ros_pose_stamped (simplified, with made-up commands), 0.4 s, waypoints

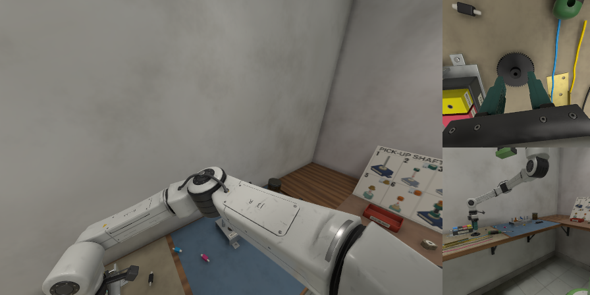R 861 124 943, 0 0 -100, -96 29 0, 39. Base. Camera 493 118 1528, 51 -78 -37, -84 -55 0
pose: {position: {x: 0.8605, y: 0.1243, z: 0.9433}, orientation: {x: 0.595, y: -0.804, z: 0.000, w: 0.001}}
gripper: {position: 0.0395}
base: {forward: 0.0000, left: 0.0000, turn_left: 0.000}

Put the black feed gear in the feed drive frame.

pose: {position: {x: 0.8613, y: 0.1264, z: 0.9367}, orientation: {x: 0.598, y: -0.801, z: 0.000, w: 0.001}}
